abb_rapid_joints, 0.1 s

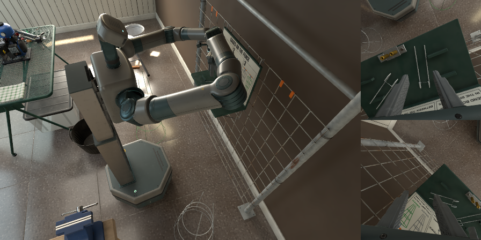R joints 127 35 -103 113 99 -93 43, 580 -198 1221, 33 -20 -92, -45 83 -34, 55. L joints 81 22 -66 89 82 -104 44, 658 68 1050, 2 -11 -99, 34 94 -10, 54. Torso joints 732. Base. Camera 17 -855 1959, 25 55 -80, 92 -40 1
T_ROB_R: MoveAbsJ [126.8,35.4,-102.9,113.4,98.8,-93.3,43.2], vmax, fine, tool0;
T_ROB_R: g_MoveTo 55.3;
T_ROB_L: MoveAbsJ [81.3,21.6,-66.2,88.7,82.3,-103.5,44.4], vmax, fine, tool0;
T_ROB_L: g_MoveTo 54.0;
Set_torso [732.4];
Set_base [0.0,0.0,0.0];

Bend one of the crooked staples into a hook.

T_ROB_R: MoveAbsJ [126.8,35.3,-102.8,113.4,98.9,-93.3,43.2], vmax, fine, tool0;
T_ROB_L: MoveAbsJ [84.7,18.7,-75.8,83.1,84.4,-100.8,43.1], vmax, fine, tool0;
Set_base [-0.2,0.0,0.0];
